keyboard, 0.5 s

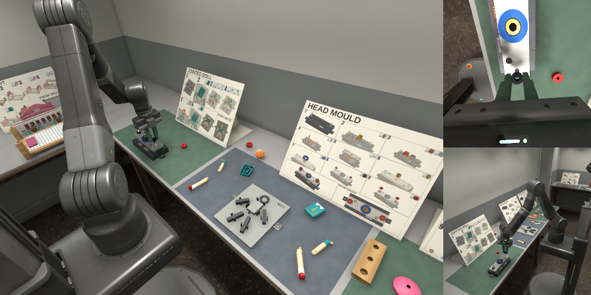R -372 588 887, 0 100 0, 73 0 69, 20. Base. Camera 687, -7 60 79, 99 11 0

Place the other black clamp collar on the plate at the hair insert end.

> f7 x19
